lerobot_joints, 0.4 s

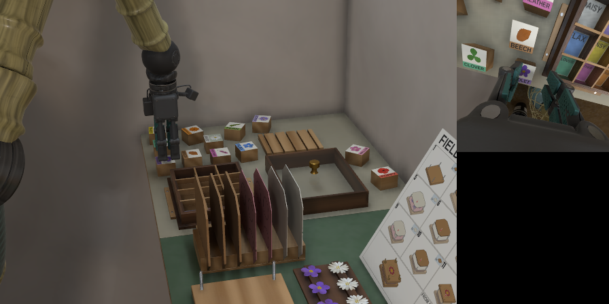R joints 142 -15 15 111 5 -30 52, 657 -4 74, -1 0 -100, -59 -81 1, 50. Torso joints 634. Base. Camera -394 -1237 832, 64 63 -43, 69 -73 -4
{"j1.pos": 142.3, "j2.pos": -14.7, "j3.pos": 14.6, "j4.pos": 110.8, "j5.pos": 4.9, "j6.pos": -29.9, "j7.pos": 52.0, "grip.pos": 44, "t1.pos": 633.8, "forward.pos": 0.0, "left.pos": 0.0, "turn_left.pos": 0.0}

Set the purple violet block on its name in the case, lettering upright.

{"j1.pos": 140.2, "j2.pos": -13.9, "j3.pos": 16.8, "j4.pos": 109.2, "j5.pos": -1.2, "j6.pos": -29.2, "j7.pos": 58.6, "grip.pos": 44, "t1.pos": 633.6, "forward.pos": 0.0, "left.pos": 0.0, "turn_left.pos": 0.0}
